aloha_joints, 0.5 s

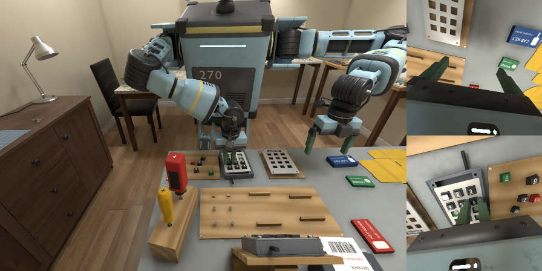R joints 105 -1 -118 101 82 -63 -89, 331 52 33, 0 0 -100, 23 -97 0, 17. L joints 125 79 -124 128 82 -74 59, 345 370 127, 1 -1 -100, -17 99 -1, 110. Torso joints 475. Base. Camera 901 62 510, -83 -16 -53, -17 98 -3
[2.180, 1.380, -2.167, 2.231, 1.428, -1.293, 1.023, 1.00, 1.834, -0.017, -2.055, 1.757, 1.433, -1.103, -1.553, 0.16, 0.475, 0.000, 0.000, 0.000]

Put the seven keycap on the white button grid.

[2.180, 1.380, -2.168, 2.231, 1.428, -1.293, 1.023, 1.00, 1.882, 0.066, -2.016, 1.863, 1.443, -1.142, -1.256, 0.16, 0.475, 0.000, 0.000, 0.000]
